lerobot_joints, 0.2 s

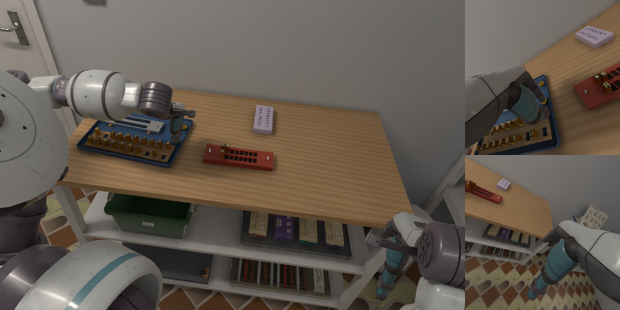R joints 15 65 63 123 81 -100 10, 469 -596 237, 0 0 -100, 100 0 0, 119, tips 21 -13 152, 30 130 154, 6 130 155. L joints 117 39 -81 117 49 -100 94, 733 90 90, 1 0 -100, -93 -37 0, 7, tips 22 -39 153, 24 -77 155, 9 -55 93. Torso joints 305. Base. Camera 20 -418 831, 67 27 -69, 43 -90 6
{"right_j1.pos": 14.6, "right_j2.pos": 64.6, "right_j3.pos": 63.4, "right_j4.pos": 122.9, "right_j5.pos": 80.6, "right_j6.pos": -100.0, "right_j7.pos": 10.0, "right_grip.pos": 100, "right_thumb_x.pos": 21.3, "right_thumb_y.pos": -13.5, "right_thumb_z.pos": 151.9, "right_index_x.pos": 29.9, "right_index_y.pos": 129.6, "right_index_z.pos": 153.6, "right_middle_x.pos": 5.7, "right_middle_y.pos": 130.3, "right_middle_z.pos": 154.5, "left_j1.pos": 117.3, "left_j2.pos": 39.4, "left_j3.pos": -80.8, "left_j4.pos": 117.3, "left_j5.pos": 49.2, "left_j6.pos": -100.4, "left_j7.pos": 93.5, "left_grip.pos": 6, "left_thumb_x.pos": 21.6, "left_thumb_y.pos": -38.5, "left_thumb_z.pos": 152.9, "left_index_x.pos": 23.6, "left_index_y.pos": -77.4, "left_index_z.pos": 155.4, "left_middle_x.pos": 8.8, "left_middle_y.pos": -54.5, "left_middle_z.pos": 92.6, "t1.pos": 304.6, "forward.pos": 0.0, "left.pos": 0.0, "turn_left.pos": 0.0}

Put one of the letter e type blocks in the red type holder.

{"right_j1.pos": 14.6, "right_j2.pos": 64.7, "right_j3.pos": 63.4, "right_j4.pos": 122.9, "right_j5.pos": 80.6, "right_j6.pos": -100.0, "right_j7.pos": 10.0, "right_grip.pos": 100, "right_thumb_x.pos": 21.3, "right_thumb_y.pos": -13.4, "right_thumb_z.pos": 152.0, "right_index_x.pos": 30.0, "right_index_y.pos": 129.5, "right_index_z.pos": 153.6, "right_middle_x.pos": 5.7, "right_middle_y.pos": 130.2, "right_middle_z.pos": 154.5, "left_j1.pos": 116.8, "left_j2.pos": 46.5, "left_j3.pos": -80.2, "left_j4.pos": 122.4, "left_j5.pos": 50.3, "left_j6.pos": -98.4, "left_j7.pos": 91.4, "left_grip.pos": 5, "left_thumb_x.pos": 22.0, "left_thumb_y.pos": -38.1, "left_thumb_z.pos": 152.9, "left_index_x.pos": 23.6, "left_index_y.pos": -77.4, "left_index_z.pos": 155.4, "left_middle_x.pos": 8.0, "left_middle_y.pos": -54.3, "left_middle_z.pos": 93.0, "t1.pos": 304.3, "forward.pos": 0.0, "left.pos": 0.0, "turn_left.pos": 0.0}
